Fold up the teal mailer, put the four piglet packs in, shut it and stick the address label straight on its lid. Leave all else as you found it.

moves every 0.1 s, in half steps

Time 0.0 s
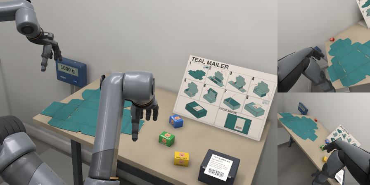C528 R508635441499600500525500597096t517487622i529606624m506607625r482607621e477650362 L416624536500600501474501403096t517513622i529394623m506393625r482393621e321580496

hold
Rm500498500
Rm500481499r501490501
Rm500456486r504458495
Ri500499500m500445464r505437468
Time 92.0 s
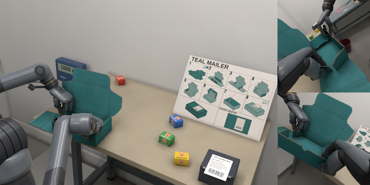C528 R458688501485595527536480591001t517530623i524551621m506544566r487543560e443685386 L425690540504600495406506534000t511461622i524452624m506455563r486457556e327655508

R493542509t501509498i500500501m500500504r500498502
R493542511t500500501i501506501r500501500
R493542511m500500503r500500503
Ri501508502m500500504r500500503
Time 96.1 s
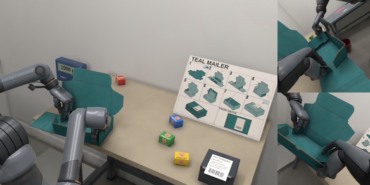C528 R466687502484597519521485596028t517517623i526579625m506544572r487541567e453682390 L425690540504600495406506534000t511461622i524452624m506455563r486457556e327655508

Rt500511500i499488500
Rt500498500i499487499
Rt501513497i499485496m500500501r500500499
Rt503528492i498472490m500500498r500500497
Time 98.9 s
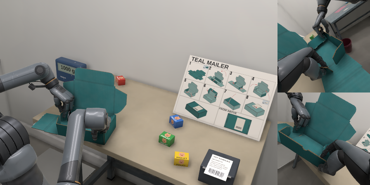C528 R466688502485597518521485597010t517528624i525566625m506544577r487540567e453682390 L426689541505600496406506534000t510460622i523453624m506455563r486457556e327655508

Rr500500501
R499512503i500499500m500501502 L501510497
R497520499499500504500m500501501
R497530497498500507500
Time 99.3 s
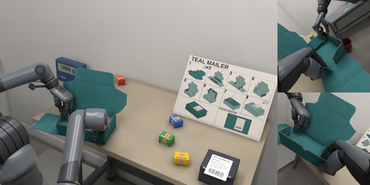C528 R465688502484597519522484596010t517528624i525565625m506544577r487540567e453682390 L425689541505600495406506534000t510460622i523453624m506455563r486457556e327655508

R495532498m500501500
R497532497t500497500i500503500r500500501
Rt500491500i501509500
R497530499t500486500i501514500m500500499r500499501
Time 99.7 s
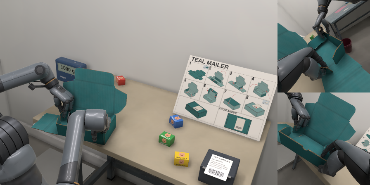C528 R465688502485597520522484596015t517525624i525568625m506545576r487541566e453682389 L425689541505600496406506534000t510460622i523453624m506455563r486457556e327655508

Rt500483500i501517500
Rm500499499
hold
Rr500499501
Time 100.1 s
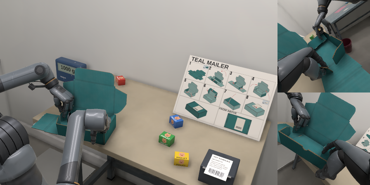C528 R466688502485597520522484596040t517508624i527584625m506544575r487541566e453682389 L425689541505600496406506534000t510460622i523453624m506455563r486457556e327655508

Rm500499499
Rr500498501
Rm500499499
hold
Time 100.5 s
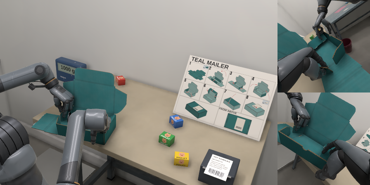C528 R466688502485597520522484596040t517508624i527585625m506544575r487540566e453682389 L425689541505600496406506534000t510460622i523453624m506455563r486457556e327655508

Rm500499500 Lt513465481
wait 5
Rr500500502
hold
Rm500500501
hold
Rt500501500i499496500r500500501 L503510497497500503500
R497530497500498506500t500507500i499491500 L505510496491498505500
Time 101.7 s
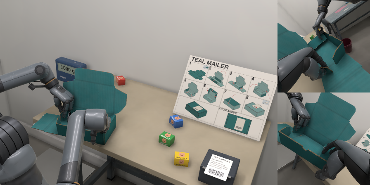C528 R466688502485597520522484596040t517508624i527584625m506544575r487540567e453682389 L425689541505600495406506533000t511460622i523453624m506455563r486457556e327655508

R497530497504498505500t500510500i499488500r500500501 L508510493489496506500
R496530499504500505500t500510500i499488500r500500501 L511510490491492505500
R496528499505500507500t500508500i499488500r500500501 L514512486495492504500
R496528499506500506500t500508500i499488500 L516512486497492503500
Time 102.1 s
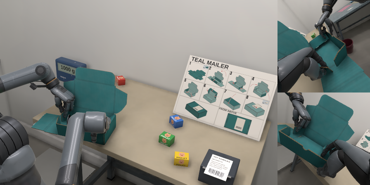C528 R466688503485596525521479595021t517519624i526569625m506543574r487541565e451683387 L427689540504600492404506527000t511461622i523453624m506455563r486458556e328656508

R496528501506500504500t500509500i499495500 L518514485497490503500
R496528501504500505500t500511500i499495500m500500501 L517516488496490501500
R496528501502498506500t501503499i500494499 L514518491496494501500
R496526501t502514496i499481494m500500498r500499500 L512522491496496501500
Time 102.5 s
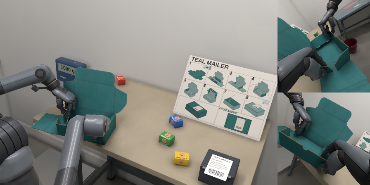C528 R466688503486595529520474594007t517528624i525560625m506543574r487541565e450683385 L429689539504600492402506519000t511461622i524453624m506455563r486457556e328657507

Rt503526490i498472486m500500497r500500498 L510526492497498503500
Rt503527489i498475486m500500497r500500498 L507528495
Rt502522492i499488494m500500497r500500498 L505528496t510464481
R497522503t501514496i499495498m500500497r500500498 L505528496494502502500
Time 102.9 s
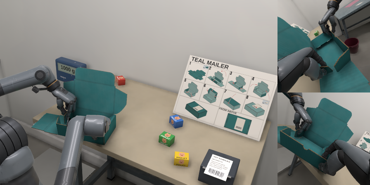C528 R466689503486595529520474594000t517531622i523546620m506544572r487543564e450683385 L429690538504600493402505517000t511462622i524452624m506455563r486457556e327657506

Rt501511497i500497499m500500497r500500497
R497520503499500504500t501507498i500500501m500500497r500500497
Rt500504499i500502501m500500497r500500497
R498520505t500502500i500504502m500500497r500500497
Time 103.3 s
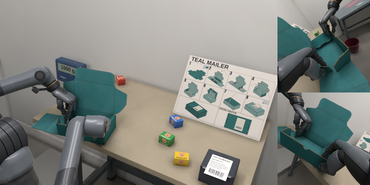C528 R466689503485594530520473594000t517531623i524548622m506545568r486545563e450683385 L429690538505600493402506516000t511462622i524452624m506455563r486457556e327658506

Rt499500500i501504502m500500497r500499498
Rt500499500i500505502m500499500r500498499
Ri500504501m500499502r500497500
Rt500499500i500504501m500499504r500497500
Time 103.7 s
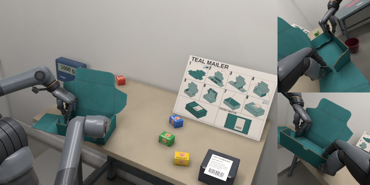C528 R466689503485594530520473594002t517529623i524553624m506544567r486544563e450683385 L429690538505600493402506516000t511462622i524452624m506455563r486457556e327658506

R498518505t500501500i500501501m500500504r500497500
R495516504t500502500i500499500
R493514505498500505500t500505499i500496499m500500501r500499499
R492514507498500507500t500503499i500497499r500499498
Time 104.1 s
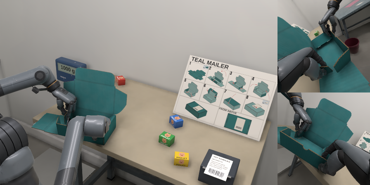C528 R465689503485594530521473594003t517529623i524553624m506544570r487542563e449683385 L430690538505600493402506516000t511462622i524452624m506455563r486458556e327658506

R490512508499498509500t500502500i500499500
R488512509t501506499i500497499r500499499
R488514509t502519494i499486493
R489516510498498505500t504532488i498475485m500500498r500500498 L502526499
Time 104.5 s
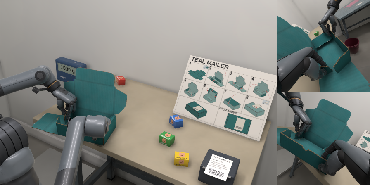C528 R465688503483594530522473594000t517530623i524548622m506544570r487541563e449683385 L430690538505600493402506516000t511462622i524452624m506455563r486458556e327658506

Rt504534485i498476484m500500497r500500497
R491518510m500500497
Rt504532486i498479487m500500497r500500497
R491518510t504529488i498482489m500500497r500500497
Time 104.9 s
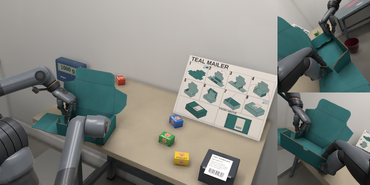C528 R465688503483594530522474594000t516532623i523546621m506544566r487542562e449683385 L430690538505600493402506516000t511462622i524452624m506455563r486457556e327658506

Rt504526490i499484491m500501498r500500497
Rt503522492i499487492m500501498r500500497
Rt502519494i499490495r500500497
Rt502516495i499492496r500500497
R490518508499498503500t502514496i500494497
R493514505497500497500t502514496r500500498
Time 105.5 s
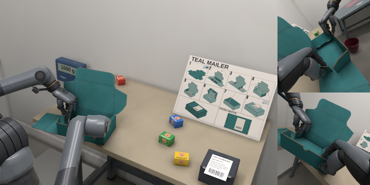C528 R465688503482594530522474594000t516531623i523546622m506545563r486544560e449683385 L430690538505600494402506516000t511462622i524452624m506455563r486457556e327658506

R497510503495502493500i500495497 L504526499
R499510503492502490500i499493497
R498510505490502491500t501516495i499490495r500500498
R497510510484502491500t502518494i499487493
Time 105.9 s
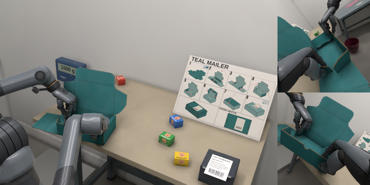C528 R465688502490596526522477595000t517532623i524547622m506545563r486544559e450683386 L430690538505600494402506517000t511462622i524452624m506455563r486457556e327658506

R497512510476502492500t501517494r500499498
R500512511473502495500t501518495i499487494
R500514511473500497500
R501516508475498501500
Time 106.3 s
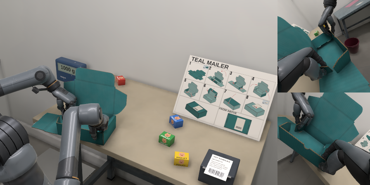C528 R465689503494599511523490597000t517532623i523546622m506545563r486543556e454682395 L430690538505600494402506517000t511462622i524452624m506455563r486457556e327658506

R501520508476498504500t500516495i499490495
R502524510477498506500t500512496i500493496
R503526509479498507500t500508497i500496498
R503530508482498509500t500507498i500499500
